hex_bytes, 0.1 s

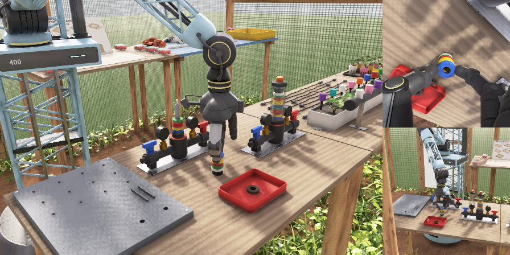R 67 408 829, -1 100 0, 24 0 97, 27, tips 0 -26 175, 30 115 164, 0 25 177, -30 111 168. Camera 459, -1 37 93, 100 2 0

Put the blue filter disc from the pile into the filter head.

7FF8017AF800800800EB18008008008007E380F8008008008007EE810
